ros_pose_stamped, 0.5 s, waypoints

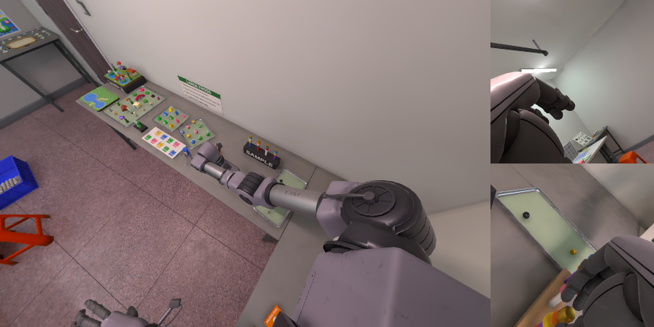R 473 -346 164, 0 0 -100, -99 -17 0, 22, tips 15 28 125, 22 65 126, 5 65 125, -11 41 65, -27 38 59. L 443 257 384, 75 26 -61, -59 -17 -79, 96, tips 15 12 123, 26 -105 124, 5 -106 125, -16 -106 122, -40 -102 103. Base. Camera 197 -56 983, 28 -42 -87, -83 -55 0
right_pose: {position: {x: 0.4727, y: -0.3463, z: 0.1644}, orientation: {x: -0.765, y: 0.644, z: 0.000, w: 0.002}}
right_gripper: {position: 0.0216}
right_thumb: {thumb_x: 0.0148, thumb_y: 0.0283, thumb_z: 0.1245}
right_index: {index_x: 0.0221, index_y: 0.0651, index_z: 0.1257}
right_middle: {middle_x: 0.0050, middle_y: 0.0647, middle_z: 0.1250}
right_ring: {ring_x: -0.0114, ring_y: 0.0406, ring_z: 0.0653}
right_little: {little_x: -0.0271, little_y: 0.0378, little_z: 0.0590}
left_pose: {position: {x: 0.4430, y: 0.2574, z: 0.3835}, orientation: {x: -0.722, y: 0.533, z: -0.249, w: 0.365}}
left_gripper: {position: 0.0960}
left_thumb: {thumb_x: 0.0150, thumb_y: 0.0120, thumb_z: 0.1231}
left_index: {index_x: 0.0259, index_y: -0.1054, index_z: 0.1244}
left_middle: {middle_x: 0.0050, middle_y: -0.1062, middle_z: 0.1253}
left_ring: {ring_x: -0.0161, ring_y: -0.1063, ring_z: 0.1217}
left_little: {little_x: -0.0397, little_y: -0.1020, little_z: 0.1032}
base: {forward: 0.0000, left: 0.0000, turn_left: 0.000}

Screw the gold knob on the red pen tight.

right_pose: {position: {x: 0.4739, y: -0.3461, z: 0.1636}, orientation: {x: -0.922, y: 0.387, z: 0.000, w: 0.003}}
right_gripper: {position: 0.0211}
right_thumb: {thumb_x: 0.0148, thumb_y: 0.0292, thumb_z: 0.1245}
right_index: {index_x: 0.0226, index_y: 0.0651, index_z: 0.1257}
right_middle: {middle_x: 0.0050, middle_y: 0.0647, middle_z: 0.1249}
right_ring: {ring_x: -0.0114, ring_y: 0.0398, ring_z: 0.0657}
right_little: {little_x: -0.0273, little_y: 0.0377, little_z: 0.0594}
left_pose: {position: {x: 0.4431, y: 0.2574, z: 0.3838}, orientation: {x: -0.723, y: 0.533, z: -0.248, w: 0.362}}
base: {forward: 0.0004, left: 0.0001, turn_left: 0.000}
